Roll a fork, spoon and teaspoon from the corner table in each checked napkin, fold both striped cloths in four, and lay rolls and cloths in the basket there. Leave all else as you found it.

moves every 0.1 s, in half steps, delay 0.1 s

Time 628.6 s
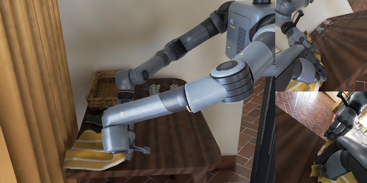C524 R487654490500600499493499400000t516540623i524555625m506556625r487548621e543595583 L488654454500597525488525404000t515458625i524450625m506447626r487452621e558571413

R547456503496496498500 L546456497496496498500
R541458505496496498500 L540458499
R535460508496494498500 L534460502498498498500e530456476
R531460508496494498500 L531460505496498498500e530456478
R529458511496496500500 L529458507496498498500
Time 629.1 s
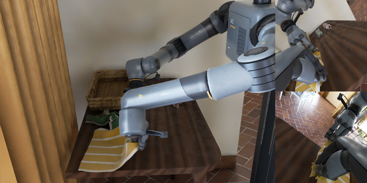C524 R499642491500600495498495400000t516540623i524555625m506556625r487548621e545596592 L500642453499598521491521403000t515458625i524450625m506447626r487452621e569559403

R526458515496496500500 L525458509496498498500
R520458516496496498500 L519456512
R512458519496496498500 L514458513500498498500
R508458521496498500500 L508458513500496498500
R509460523496498500500e503484528 L508458517
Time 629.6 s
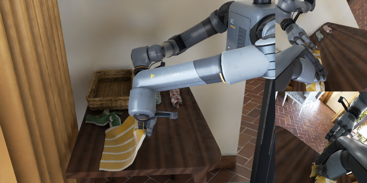C524 R505629496500600491502491400000t516540623i524554625m506556625r487548621e547593601 L506629456500598518493518402000t515458625i524450625m506447626r487452621e577549399

R509458525496498498500 L510458519502498500500
R507458527494498499500 L508456521
R507458529 L509456525502498500500
R510458531496498500500 L509456527
R510458531496498500500 L509458529502498500500
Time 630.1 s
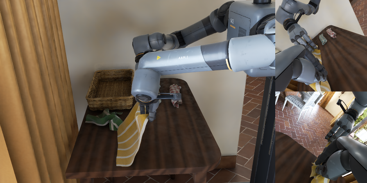C524 R507619502500599487503487401000t516540623i524554625m506556625r487548621e549590608 L508619461500598518495518402000t515458625i524450625m506447626r487452621e580545398

R510458533496498498500 L510456531502498500500
R510458535496498498500 L510456533502498498500
R510456537496500500500 L510456535502498498500e504480502
R511456539496500500500 L510456537502498500500
R511458541496498498500 L510456537502498500500
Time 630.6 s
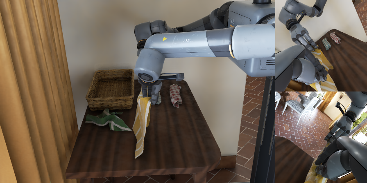C524 R510607511500598482504482402000t516540623i524554625m506556625r487548621e552587616 L511607470500598519497519402000t515458625i524450625m506447626r487452621e582541398

R510462537496498498500 L510460535502498500500
R506476521 L506476521
hold
R498500500500500500500 L500500498
R498500498
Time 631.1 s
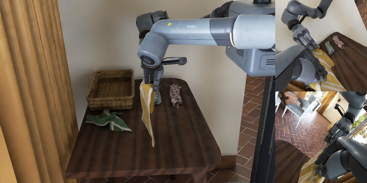C524 R512599519500598479505479402000t516540623i524554625m506556625r487548621e556584622 L513599477500598520498520402000t515458625i524450625m506447626r487452621e582538398

L500500500
hold
hold
L500498502
hold
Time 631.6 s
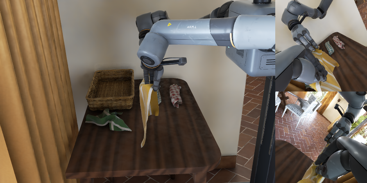C524 R512599519500598479505479402000t516540623i524554625m506556625r487548621e556584622 L513599477500598520498520402000t515458625i524450625m506447626r487452621e582538398

L500500500
hold
hold
hold
hold
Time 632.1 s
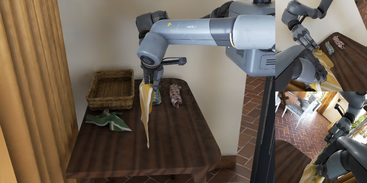C524 R512599519500598479505479402000t516540623i524554625m506556625r487548621e556584622 L513599477500598520498520402000t515458625i524450625m506447626r487452621e582538398

hold
hold
hold
hold
hold
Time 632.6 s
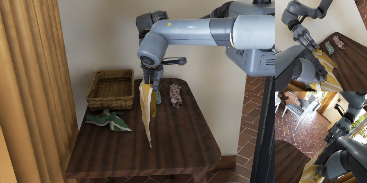C524 R512599519500598479505479402000t516540623i524554625m506556625r487548621e556584622 L513599477500598520498520402000t515458625i524450625m506447626r487452621e582538398

hold
hold
hold
hold
hold
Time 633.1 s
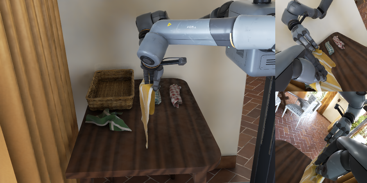C524 R512599519500598479505479402000t516540623i524554625m506556625r487548621e556584622 L513599477500598520498520402000t515458625i524450625m506447626r487452621e582538398

hold
hold
hold
hold
hold
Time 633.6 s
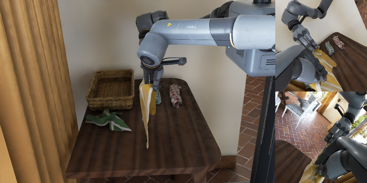C524 R512599519500598479505479402000t516540623i524554625m506556625r487548621e556584622 L513599477500598520498520402000t515458625i524450625m506447626r487452621e582538398

hold
hold
hold
hold
hold
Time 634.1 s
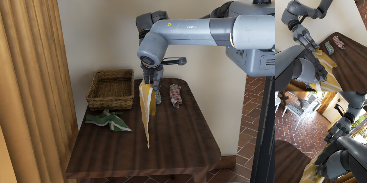C524 R512599519500598479505479402000t516540623i524554625m506556625r487548621e556584622 L513599477500598520498520402000t515458625i524450625m506447626r487452621e582538398

hold
hold
hold
hold
hold
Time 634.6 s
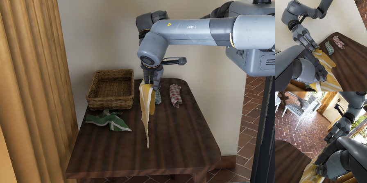C524 R512599519500598479505479402000t516540623i524554625m506556625r487548621e556584622 L513599477500598520498520402000t515458625i524450625m506447626r487452621e582538398

hold
hold
hold
hold
hold
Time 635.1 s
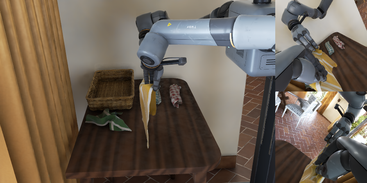C524 R512599519500598479505479402000t516540623i524554625m506556625r487548621e556584622 L513599477500598520498520402000t515458625i524450625m506447626r487452621e582538398

hold
hold
hold
hold
hold
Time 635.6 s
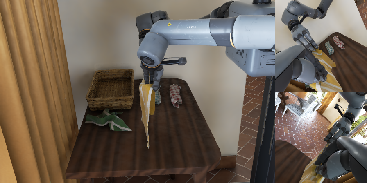C524 R512599519500598479505479402000t516540623i524554625m506556625r487548621e556584622 L513599477500598520498520402000t515458625i524450625m506447626r487452621e582538398

hold
hold
hold
hold
hold
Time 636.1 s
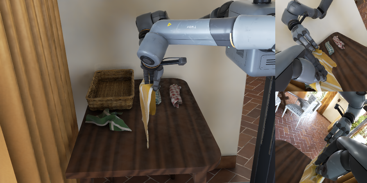C524 R512599519500598479505479402000t516540623i524554625m506556625r487548621e556584622 L513599477500598520498520402000t515458625i524450625m506447626r487452621e582538398

hold
R472500521501498492500 L472500521499500492500
R446500540504498485500 L446502538496502484500
R439504543506496481500 L439506543494504481500e410518542
R446506538506496481500 L444506537494504481500
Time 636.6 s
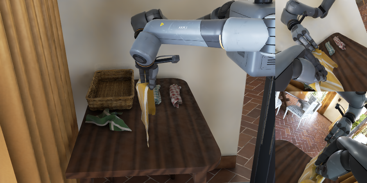C524 R507599523505598481505481402000t516540623i524554625m506556625r487548621e554583621 L508599481506598519498519402000t515458625i524450625m506447626r487452621e573541401

R461504529504498481500 L459506529496502482500
R474504521506498483500 L476506519496502484500
R483510512506496485500 L487512510496502486500
R491516505505498487500 L492520503497502488500
R498532498 L500534498
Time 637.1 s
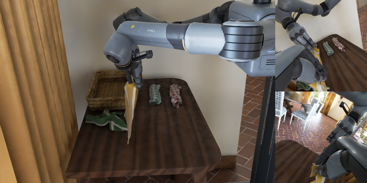C524 R497601530523596486505484401000t516540623i524554625m506556625r487548621e548580615 L498601488523596515498515401000t515458625i524450625m506447626r487452621e557545412

R504544496 L505546493
R511548493 L513548492
R515544492500500502500 L515542492500500504500e509510491
R519540492500500504500 L519538490e513504488
R521538492 L523536489500498504500e518504484
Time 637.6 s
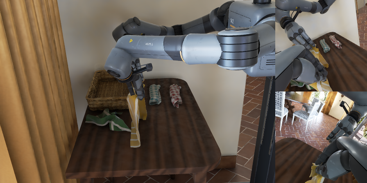C524 R499612529526596487505485401000t516540623i524554625m506556625r487548621e550585614 L500612487525596514498515401000t515458625i524450625m506447626r487452621e557550412

R527536491500500504500 L527534489e518502484
R531534490 L531534488498500504500e518504484
R535532490498502504500 L535532488e526504481
R537532490 L537530488500500502500e526504481
R539532487500500502500 L539530487500498504500e526500481
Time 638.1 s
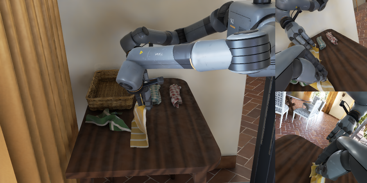C524 R506622526522597487505485401000t516540623i524554625m506556625r487548621e555590617 L507622483522597513498514401000t515458625i524450625m506447626r487452621e562551407

R539532487500500504500 L539532487e526496483
R539532487500500504500e520510514 L541532485500500502500
R539530487500500504500 L539530485500500504500
R537530490 L537530488
R539532489500500504500 L537532488498500502500
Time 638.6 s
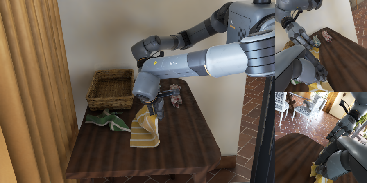C524 R518631523518597487505486401000t516540623i524554625m506556625r487548621e562594621 L519632480518597514498515401000t515458625i524450625m506447626r487451621e571551402

R535532488500500504500 L537532488498500504500
R535532488502500504500 L535532488497498506500
R535532488505502506500 L533532488497498506500
R535534488505502507500 L535532486496500504500
R533532488503500506500 L535530486494500505500
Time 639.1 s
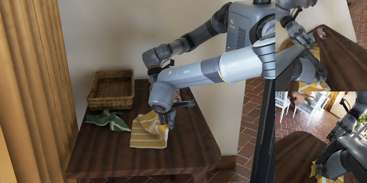C524 R526640520515598489505488401000t516540623i524554625m506556625r487548621e566597622 L527640477514598512499513401000t515458625i524450625m506447626r487451621e576551399

R535532488503500506500 L535530488495500507500
R535530490505500506500 L535530490497500506500
R537530490505500506500 L535530488497498506500
R537530490505502507500 L537530488495498507500
R537530490505502507500 L537528490495500507500
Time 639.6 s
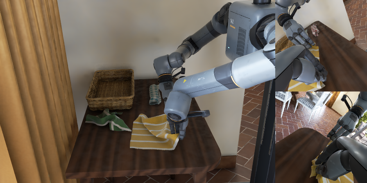C524 R536648517509599492505492401000t516540623i524554625m506556626r487548621e570601622 L537648473509599509498509400000t515458625i524450625m506447626r487451622e582551397

R539526489505500507500 L539526491493500507500
R541526491507500507500 L541524489491500507500
R541524491509500507500 L541522491493500507500
R540522493507500507500 L539520491493498507500
R524514495505500506500 L524512495
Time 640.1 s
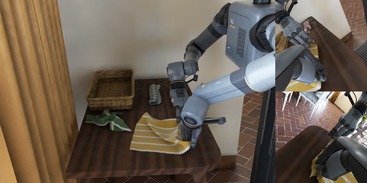C524 R547656514502600498505498400000t516540623i524554625m506556626r487548621e576606621 L547656470502600502498502400000t515458624i524450625m506447626r487450622e587550395

L508504497
L500502498500500500500
hold
R500500502 Lr500505498
L500498500
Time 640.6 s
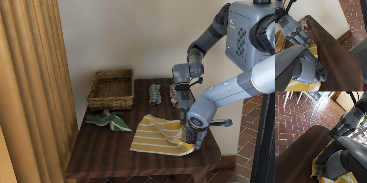C524 R549658513500600500505500400000t516540623i524554625m506556626r487548621e578608620 L550657470500600500498500400000t515458624i524450625m506447626r487450622e589550395

hold
hold
hold
hold
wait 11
R508504503500506500500 L500504502500502500500
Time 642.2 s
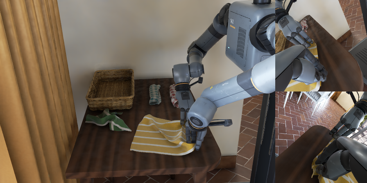C524 R549658513500600500505500400000t515541623i524555625m506557626r487548621e578607620 L550657470500600500498500400000t515458624i524450625m506447626r487451622e589550395

R517510506500510500500 L502508504500506500500
R519512506500512500500 L502508504500506500500
R519512506500512500500 L502508504498506500500
R519510506500510500500 L500508504498506500500e484500504
R519510508500510500500 L500508504500506500500e486502504
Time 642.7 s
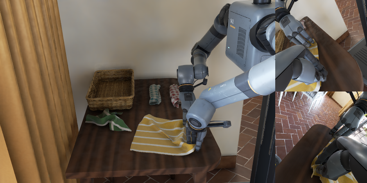C524 R553660514500600500497500400000t515541623i524555625m506557626r487548621e584609621 L551659471500600500493500400000t515458624i524450625m506447626r487451622e587552395

R519512508500512500500 L500508504500506500500
R517512506502512500500 L502508504500506500500
R511508505 L500504502
hold
R502502502500500500500
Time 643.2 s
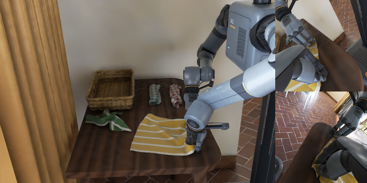C524 R557662516500600500488500401000t515541623i524555625m506557626r487548621e591611622 L551661472500600500488500401000t515458624i524450625m506447626r487450622e584553396

R500502502
hold
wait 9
R500504502
R500508502
R500510502
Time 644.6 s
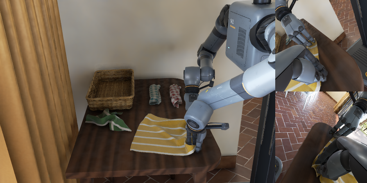C524 R557662516500600499488499401000t515541623i524555625m506557626r487548621e591611622 L551661472501600500488500401000t515458624i524450625m506447626r487450622e584553396

R500510504
hold
hold
R501510506t504515494i499490496m500494496r500502500
R501510510t503500499i500502499m500504498r499507500
R501510512t502482501i501514500m500514499r498526502
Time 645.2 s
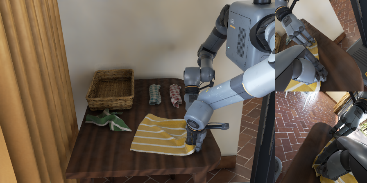C524 R557663516499600499488499401000t515541623i524555625m506557626r487549621e592611623 L551661472500600500488500401000t515458624i524450625m506447626r487450622e584553396

R501508510t502477501i502517500m500511499r497528501
R501504508t501477501i502520500m500515500r498518499
R501504508t501482499i502517499
R501504508t501487499i501513499m500504500
R501504508t500491499
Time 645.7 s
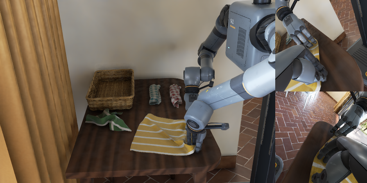C524 R558663518500600500488500401044t518516623i526578624m506577624r485576621e593610624 L551661472500600500488500401000t515458624i524450625m506447626r488454620e584553396

R501504508i500502500
R501504508t500509500i500497501r500497500
R501504508t500519499i499491500m500497499
R501504508t501525497i499488499m500494499
R499504508i499489499
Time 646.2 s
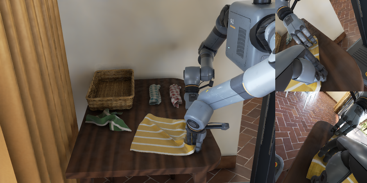C524 R558663520500600499488499401038t517523622i526579624m506576624r485574621e593608626 L551661472500600500488500401000t515458624i524450625m506447626r487453621e584553396

R499502508i499491499m500495499r500497500
Rt500501501m500497500r500495500
R500504504t499496502i500496500
Rt499494502m500499501r500496500
Rt499495502r500497500
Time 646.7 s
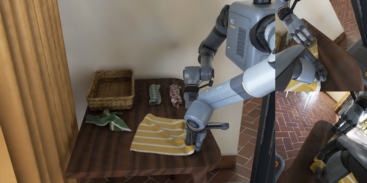C524 R558663521500600499488499401020t518534621i526572624m506569623r485569621e594608627 L551661472500600500488500401000t515458624i524450625m506447626r487452621e584553396

Rt499496501i500499500
Rt500496501r500498500
Rm500499500
Ri500500501
Rt500496501 Lt504477491
R500502502 Lt503487495i500505498m500502497r500497500
R500500504r500499500 L500502498t502505499i501491501m500491499r499483502
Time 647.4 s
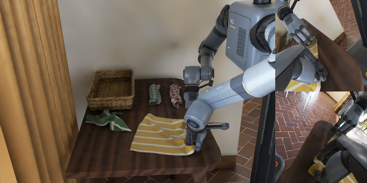C524 R558663521500600500488499401026t517528623i526572625m506568624r486566621e594608627 L551661472500600500488500401000t515458624i524450625m506447626r487451621e584553396

R500496504 L500504498t502517499i502481500m500485499r498482500
R498494504 L500504500t502520500i502478500m500488499
R498494504 L500502502t501516500m500490500r499493498
R500494502t499493501i500502500m500506501r499509500 L500502502t500507500i501493499r499494499
Rt499491501i500504500m500508501 Lt500501500i500499500
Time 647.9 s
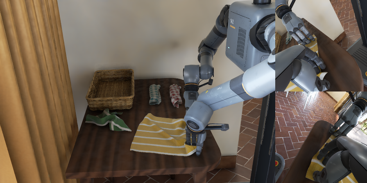C524 R558662522500600500488500401030t517525624i526572625m506570624r486567621e594607628 L551662472500600500488500401032t517478624i526429625m506430625r485432621e584554396

R500498500t500493500m500506500r499509500
hold
hold
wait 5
L500500498
hold
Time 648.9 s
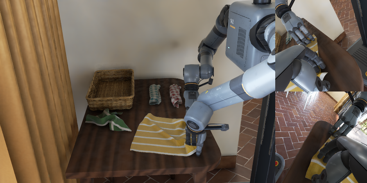C524 R558662522500600500488500401041t517518624i526576625m506575624r485576621e593607628 L551662472500600500488500401031t517477624i526429625m506429625r485429621e584554396

hold
hold
Re485488506
Re455466515
Re438454517
Re433450514
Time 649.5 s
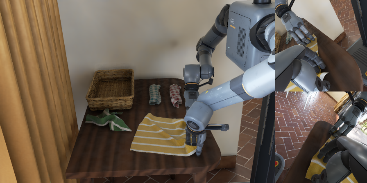C524 R558662522500600500488500401041t517518624i526576625m506575624r485576621e589603629 L551662472500600500488500401031t517477624i526429625m506429625r485429621e584553396

Re437450509
Re440450505
Re441450499
Re445452494
Re449454492
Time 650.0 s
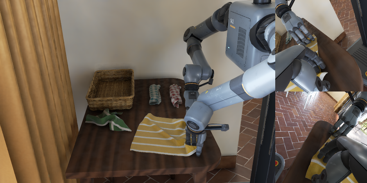C524 R558662522500600500488500401041t517518624i526576625m506575624r485576621e572590631 L551662472500600500488500401031t517477624i526429625m506429625r485429621e584553396

Re450454488
Re452456485
Re456458483
Re458458481
Re457456477
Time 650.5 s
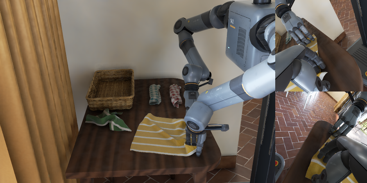C524 R558662522500600500488500401041t517518624i526576625m506575624r485576621e559578628 L551662472500600500488500401031t517477624i526429625m506429625r485429621e584553396

R500498500t500505500i500495500m500496500r500496500e465464478
R500496500t500504500i500497500m500499500r500495500e481478488 L500496500
R500492500t500501500r500499500 L500490500
R502484500t500501500i500498500m500499500r500498500 L500482502
R500480502500502500500t500508499i500494499m500497500e496480500 L502476500
